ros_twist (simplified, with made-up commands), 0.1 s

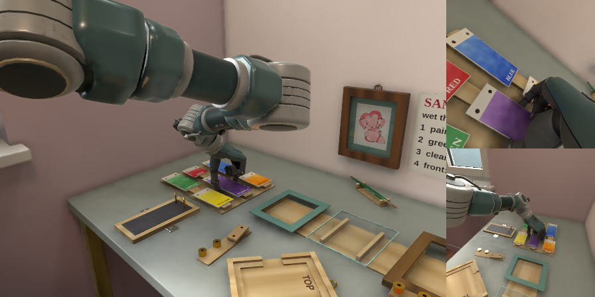R 549 -439 22, 0 1 -100, 52 -86 -1, 35, tips 15 12 125, 15 81 125, 6 44 73, -10 40 65, -21 39 58. Base. Camera -308 -279 449, 92 -17 -35, -19 -98 -4

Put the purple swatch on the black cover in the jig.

twist: {linear: {x: -0.001, y: -0.001, z: -0.005}, angular: {x: 0.00, y: 0.00, z: 0.00}}
gripper: {position: 0.033}
thumb: {thumb_x: 0.000, thumb_y: 0.000, thumb_z: 0.000}
index: {index_x: 0.000, index_y: 0.000, index_z: 0.000}
middle: {middle_x: 0.000, middle_y: 0.000, middle_z: 0.000}
ring: {ring_x: 0.000, ring_y: 0.000, ring_z: 0.000}
little: {little_x: 0.000, little_y: 0.000, little_z: 0.000}
cmd_vel: {linear: {x: 0.000, y: 0.000}, angular: {z: 0.00}}
